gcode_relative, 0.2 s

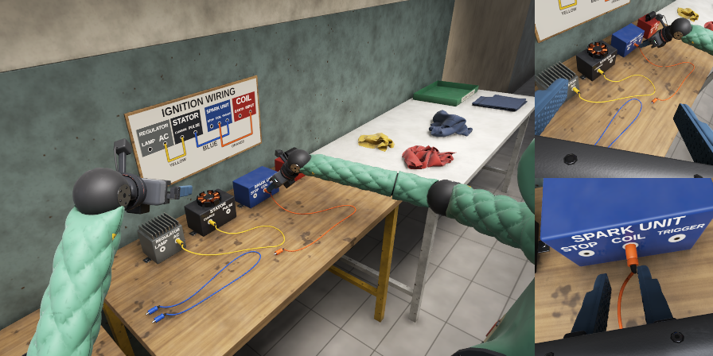R 1091 -267 88, 65 15 -74, 23 -97 1, 29. L 758 268 436, 60 -66 -46, -75 -66 -3, 110. Camera 35 482 830, 73 -50 -47, -59 -80 -6

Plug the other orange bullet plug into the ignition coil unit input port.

T1 G91 G1 X-29.9 Y11.3 Z11.4 A0.3 B0.3 C7.2 S28.9
T2 G91 G1 X-0.3 Y-0.1 Z0.2
